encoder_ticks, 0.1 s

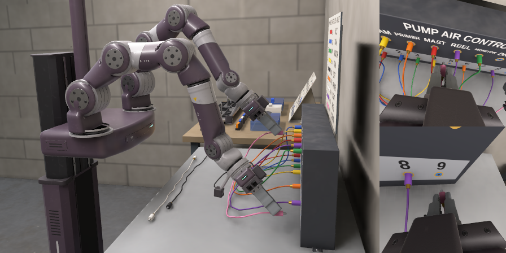R joints 0 46 30 87 27 -33 -37, 605 -240 67, 71 -24 -67, 1 -94 34, 13. L joints -19 29 18 100 54 -17 -39, 589 62 210, 70 0 -71, 0 -100 0, 12. Torso joints 780. Base. Camera 667 -1245 510, -27 94 -21, 96 27 -3
2043,2577,2389,3041,2351,1670,1626,13,1833,2373,2254,3188,2660,1860,1609,12,780,0,0,2048

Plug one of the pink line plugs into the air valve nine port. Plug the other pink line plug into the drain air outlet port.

2043,2579,2387,3039,2353,1671,1624,0,1835,2374,2256,3185,2655,1861,1612,0,780,0,0,2048
